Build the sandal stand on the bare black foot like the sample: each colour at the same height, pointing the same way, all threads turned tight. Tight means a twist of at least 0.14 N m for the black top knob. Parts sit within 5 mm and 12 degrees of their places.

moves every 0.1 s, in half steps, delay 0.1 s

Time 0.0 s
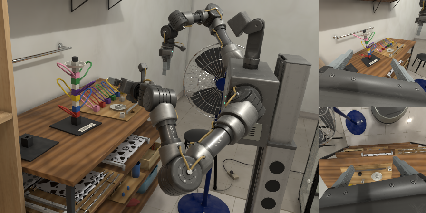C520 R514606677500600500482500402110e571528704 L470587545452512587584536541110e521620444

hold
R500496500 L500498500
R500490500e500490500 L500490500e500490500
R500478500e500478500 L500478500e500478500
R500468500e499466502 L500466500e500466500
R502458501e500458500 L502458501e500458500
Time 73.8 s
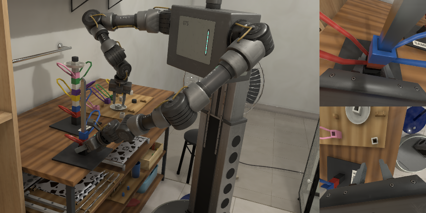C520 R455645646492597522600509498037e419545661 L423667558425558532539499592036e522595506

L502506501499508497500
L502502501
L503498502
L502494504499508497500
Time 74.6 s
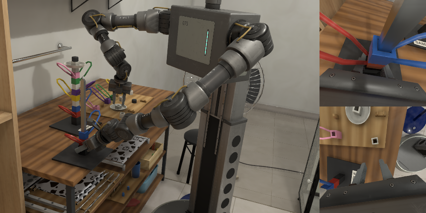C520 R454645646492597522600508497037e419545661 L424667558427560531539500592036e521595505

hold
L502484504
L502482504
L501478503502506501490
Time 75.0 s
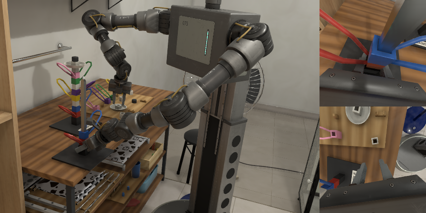C520 R454645646492597522600508497037e419545661 L424667558427561532540500592034e521594505

L501476503
L499476502
hold
hold
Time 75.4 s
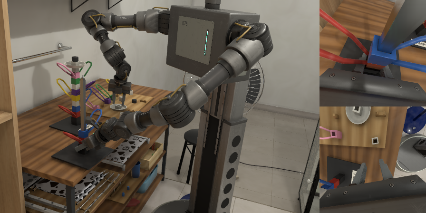C520 R454645646493597522600508497037e419545661 L423666558428561534542499591034e521593504

L508474498
hold
L506480499
hold
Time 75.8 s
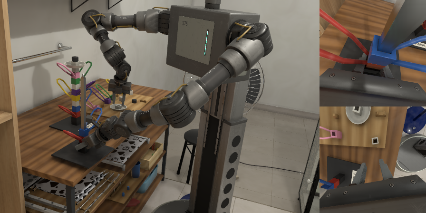C520 R454645646493597522600508497037e419545661 L424664558428561534542499591034e521592503

hold
hold
hold
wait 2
L507484500
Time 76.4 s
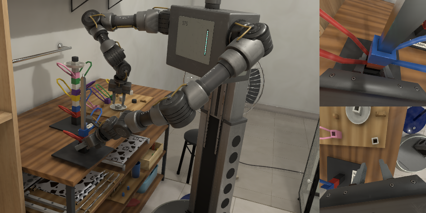C520 R454645646493597522600508497037e419545661 L424664558428561534542499591034e521592503

hold
L507484500
hold
hold
hold
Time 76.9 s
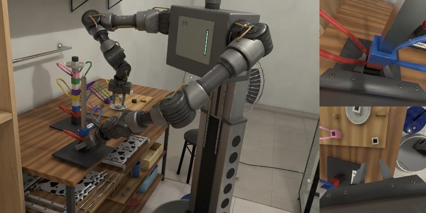C520 R454645646493597522600508497037e419545661 L424664558428561534542499591034e521592502

L496488495
L485488490
L475486484
L470486483
L471488482
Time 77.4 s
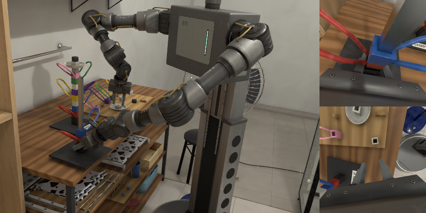C520 R454645646493597522600508497037e419545661 L420664557428561534542499591034e519591505

L471488482
L471488482
L470488481
L473492483
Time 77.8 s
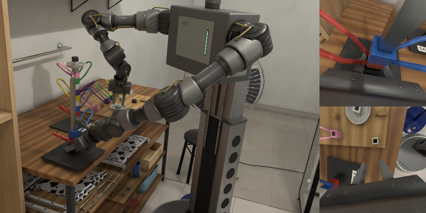C520 R454645646493597522600508497037e419545661 L413664553428560534542499591034e515590511

L475498484
L485500490
L494500494
L499498497
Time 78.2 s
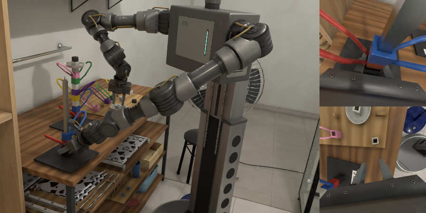C520 R454645646493597522600508497037e419545661 L408666550428560534542499591034e511589521

L500496496502500501500
L502496497
hold
hold
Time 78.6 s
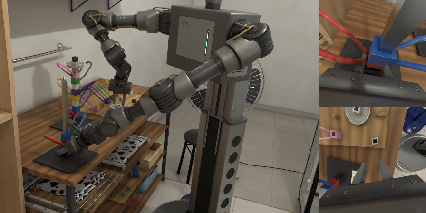C520 R454645646492597522600508497037e419545661 L407667550428561533542499591034e510589525

L504494500
L505502508502500501520
hold
hold
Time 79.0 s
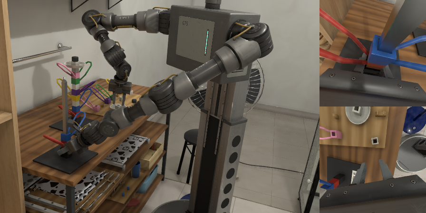C520 R454645646492597522600508497037e419545661 L407667550428561533542500591034e511589524

hold
L506504499
L514494493
L529480485
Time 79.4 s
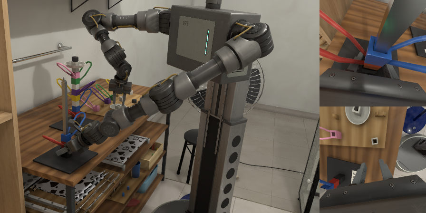C520 R454645646492597522600508497037e419545661 L408667551428560534542499591054e511589524

L546464477
L557454474
L554456475
L543466480
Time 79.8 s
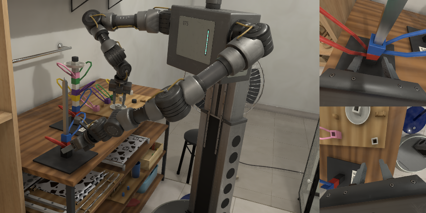C520 R455645646492597522600508497037e419545661 L415660547427560533541499591054e517588503

L524480492
L510492499
hold
hold
